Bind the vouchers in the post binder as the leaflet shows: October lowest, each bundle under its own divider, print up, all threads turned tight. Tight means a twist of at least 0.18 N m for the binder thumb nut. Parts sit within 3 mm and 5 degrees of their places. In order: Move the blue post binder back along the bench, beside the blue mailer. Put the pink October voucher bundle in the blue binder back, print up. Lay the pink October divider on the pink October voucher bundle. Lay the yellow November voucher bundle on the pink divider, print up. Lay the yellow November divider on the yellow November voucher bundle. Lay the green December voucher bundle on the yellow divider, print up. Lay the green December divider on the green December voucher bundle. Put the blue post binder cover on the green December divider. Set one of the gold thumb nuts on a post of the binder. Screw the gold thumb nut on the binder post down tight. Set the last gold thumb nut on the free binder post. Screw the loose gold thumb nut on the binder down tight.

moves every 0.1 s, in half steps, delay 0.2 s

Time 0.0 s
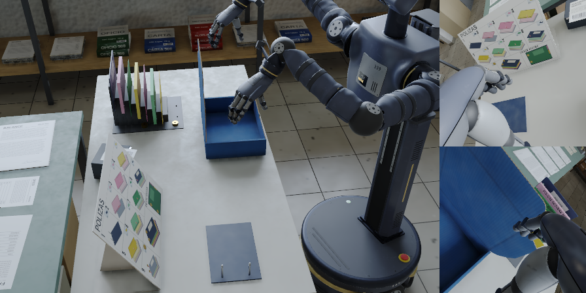C539 R508735695500600500410500456096t515488623i521606624m504606625r487607622l472604602e586706760 L522734575500600500590500544095t515512623i521394624m504394625r487393622l472396602e600713534

hold
R500496500 L500496500
R500486500e500486500 L500486500e500486500
R500474500e500470500 L500472500e500472500
R502460499e500458500 L502460499e500460500
R502450499e498458499 L502452499e500454500
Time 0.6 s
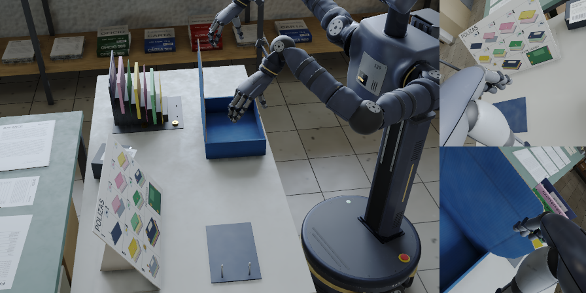C539 R508732695500600500410500456096t515488623i521606624m504606625r487607622l472604602e586703760 L521731575500600500590500544095t515512623i521394624m504394625r487393622l472396602e600710534

R500444500e496460499 L502446499e499450502
R500452500e498458499 L500450500e499454502
R500458500e500460500 L500456500e500458500
R500458500e500460500 L500460500e500460500
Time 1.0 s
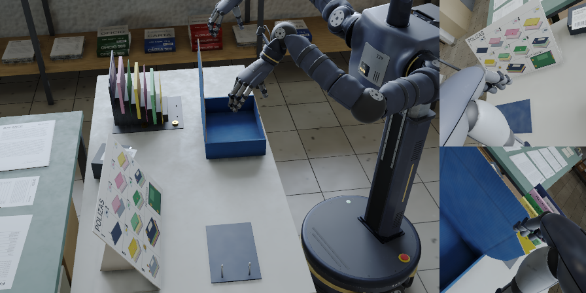C539 R508722695500600500410500456096t515488623i521606624m504606625r487607622l472604602e585697760 L522721575500600500590500544095t515512623i521394624m504394625r487393622l472396602e600703534

R500460500e500460500 L500462500e500460500
R502462499e500460500 L500462500e500460500
R501458498e500460500 L500458500e500458500
R499458498e500460500 L500458500e500460500
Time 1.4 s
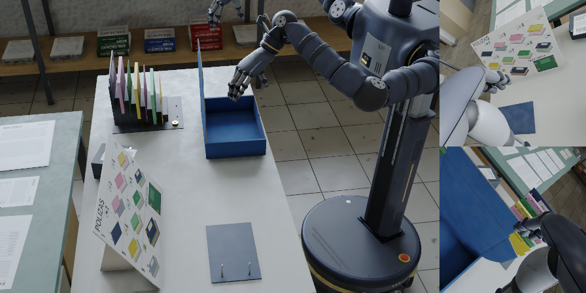C539 R508713695500600500410500456096t515488623i521606624m504606625r487607622l472604602e585688760 L522713575500600500590500544095t515512623i521394624m504394625r487393622l472396602e600694534

R500462500e500460500 L502462499e500464500
R500462500e500460500 L502462499e500462500
R500462500e500460500 L500462500e500460500
R500464500e502460501 L500464500e500462500
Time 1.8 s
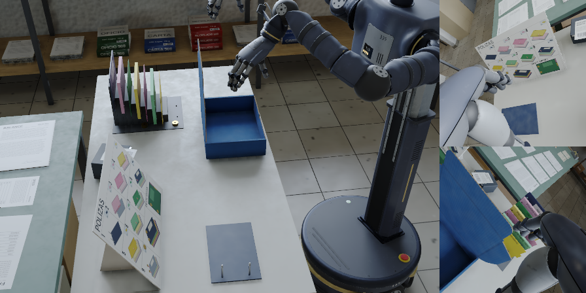C539 R508704695500600500410500456096t515488623i521606624m504606625r487607622l472604602e585677760 L522703575500600500590500544095t515512623i521394624m504394625r487393622l472396602e600683534

R502474499e505458503 L500474500e501468498
R502488499e504474501
R500496500
hold
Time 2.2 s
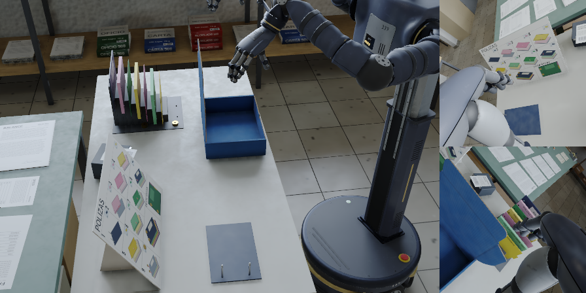C539 R508698695500600500410500456096t515488623i521606624m504606625r487607622l472604602e586671760 L521697575500600500590500544095t515512623i521394624m504394625r487393622l472396602e600677534

hold
hold
hold
L502498499 B501500503
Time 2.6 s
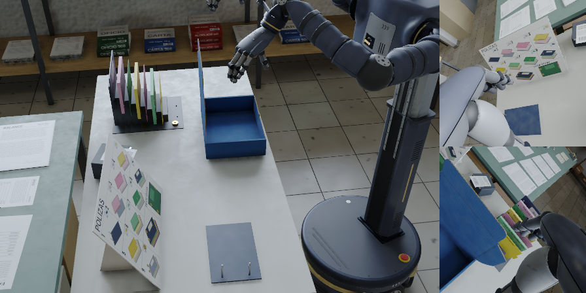C539 R508698695500600500410500456096t515488623i521606624m504606625r487607622l472604602e586670760 L521698575500600500590500544095t515512623i521394624m504394625r487393622l472396602e600677534

B503500510
B506500519
B508500527
R498500494 L498502494 B511500535
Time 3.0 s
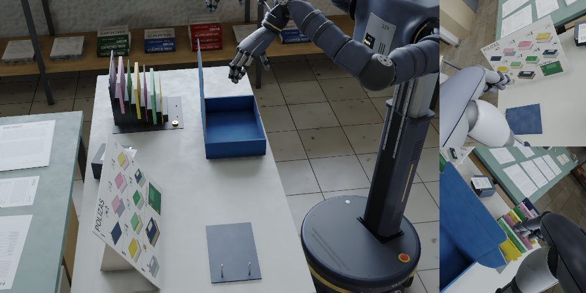C539 R506698691500600499411500454096t515488623i521606624m504606625r487607622l472604602e582670757 L523697571500600500589500546095t515512623i521394624m504394625r487393622l472396602e602677532

R498500494 L500500494 B513501543
B515501550
B517501556
R501498498 B519501561
